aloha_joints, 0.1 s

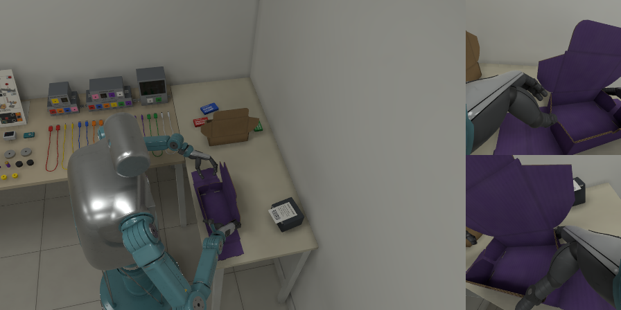R joints 29 50 -61 114 26 -26 104, 425 -80 846, -2 86 -51, 96 -14 -26, 96, tips 17 -34 110, 21 126 111, 4 126 112. L joints 5 35 -14 118 55 -47 39, 445 141 898, 2 -76 -65, -100 0 -3, 44, tips 15 -17 125, 21 -76 125, 4 -77 125. Torso joints 316. Base. Camera 60 -867 2387, 28 56 -78, 92 -38 6
[0.095, 0.618, -0.238, 2.067, 0.963, -0.826, 0.674, 0.46, 0.015, -0.017, 0.125, 0.021, -0.076, 0.125, 0.004, -0.077, 0.125, 0.510, 0.875, -1.060, 1.983, 0.462, -0.460, 1.807, 1.00, 0.017, -0.034, 0.110, 0.021, 0.126, 0.111, 0.004, 0.126, 0.112, 0.316, 0.000, 0.000, 0.000]

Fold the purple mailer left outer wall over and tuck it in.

[-0.014, 0.600, -0.131, 1.964, 1.080, -0.600, 0.601, 0.46, 0.015, -0.017, 0.124, 0.021, -0.076, 0.125, 0.004, -0.077, 0.126, 0.464, 0.857, -1.042, 1.962, 0.396, -0.434, 1.808, 1.00, 0.001, -0.023, 0.114, 0.019, 0.121, 0.114, 0.003, 0.125, 0.112, 0.316, 0.000, 0.000, 0.000]
